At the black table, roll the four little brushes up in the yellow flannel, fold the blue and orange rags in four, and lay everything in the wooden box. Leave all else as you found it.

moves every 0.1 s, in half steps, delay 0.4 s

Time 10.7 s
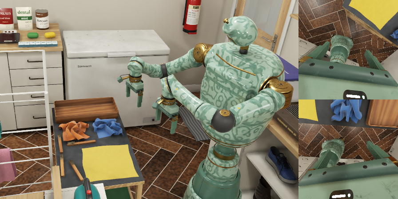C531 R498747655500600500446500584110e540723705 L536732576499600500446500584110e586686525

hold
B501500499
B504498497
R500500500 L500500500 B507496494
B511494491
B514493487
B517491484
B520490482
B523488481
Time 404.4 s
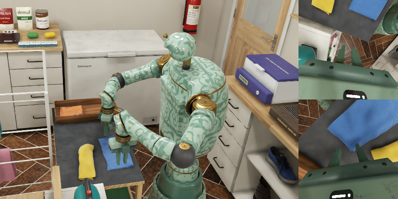C531 R466777620501600498493498400044e474736691 L490754533499600500592501539020e546702489

R510504503500478500500 L519488484500498500500
R509502501499484502500 L513490485500498500500
R504500501499492502500 L509494491
hold
R500500500
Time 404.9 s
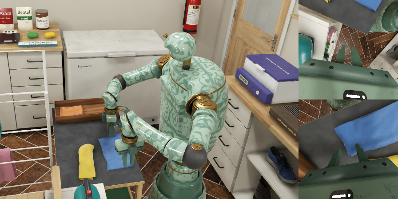C531 R470779621501600497522497402044e476739692 L497750527500600500590500543020e555700485

hold
hold
R502504501
R501510498
R500516497
R500518497
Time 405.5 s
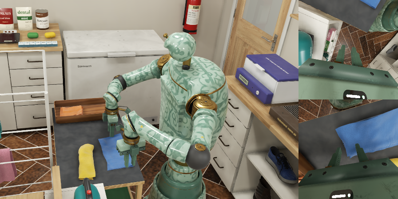C531 R471779621501600497527497404044e477740692 L498749525500600500590500543020e558700485

R501518498
R501516498
R501516498
R501514498
R500512500
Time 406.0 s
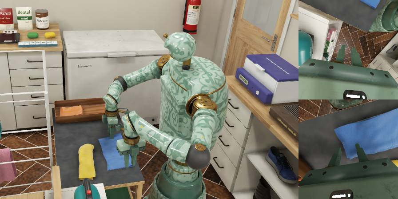C531 R471782620501600497527497404044e478742692 L498749525500600500590500543020e558700485

R500508500
R500508500e507512497
R500508500e507512497
R502506501e506506499
R502504501
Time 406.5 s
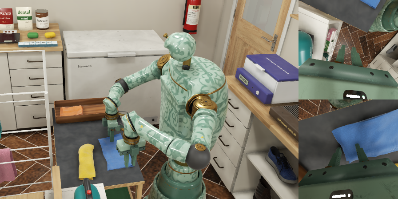C531 R471787620501600497527497404044e480745692 L498749525500600500590500543020e558700485

R502504501
R500504500
hold
hold
R500504500500498500500
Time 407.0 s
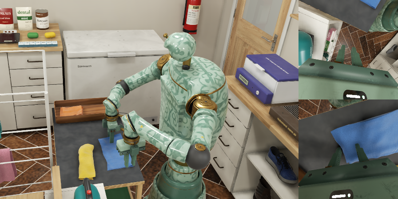C531 R471788620501600497527497404044e482747692 L498749525500600500590500543020e558699485

hold
R500506500
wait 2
R501506498500500500493
R502506494
R504506491498498499493
R503504490497498500493
R504504491497500500493
R503506492500500500495
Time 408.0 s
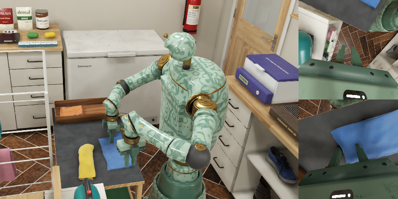C531 R471789620501600497527497404041e481747691 L498749525500600500590500543020e558700485

hold
hold
hold
hold
R502504497500500500493 L500500500
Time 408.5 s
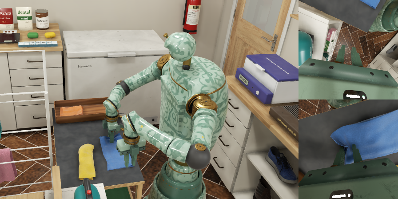C531 R471789618501600496527496404024e482747690 L498749525500600500590500543020e558700485

R503504492
R503504492500500500493
R504504491498500499500
R503504492498500499497
R504504491
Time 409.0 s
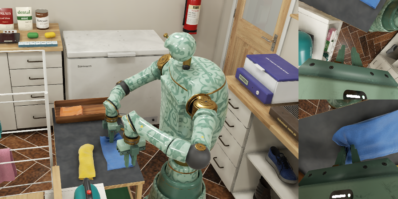C531 R471789617501600496528496404017e481747689 L498749525500600500590500543020e558700485

R503504492500500500497
R503504492
hold
hold
R501502498
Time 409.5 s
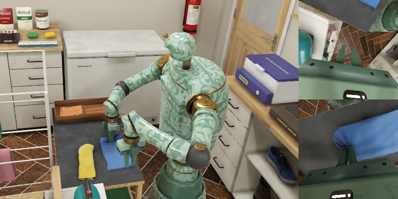C531 R472788616502600495528495404006e481747688 L498749525500600500590500543020e558700485

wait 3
R502496497
R502488497
R502482497
R501478498
R501472498502500501500
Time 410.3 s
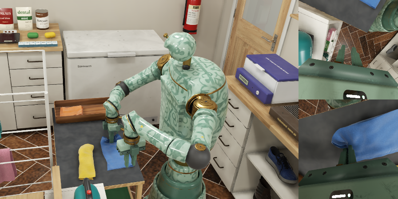C531 R472788615502600496528495404004e481747687 L498749525500600500590500543020e558700485

R502468497
R502464494502500501500
R502460494
R502456494502500501500
R503454492502500501500e480466483
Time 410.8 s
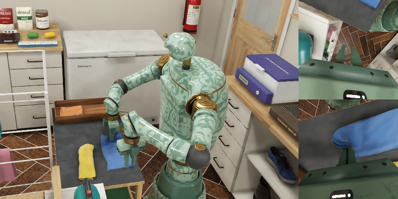C531 R472783614501600496528496404004e478744687 L498749525500600500590500543020e558700485

R503452492503500502500e480464483
R502452494
R501452496502500501500
R500454497
R498456499502500501500
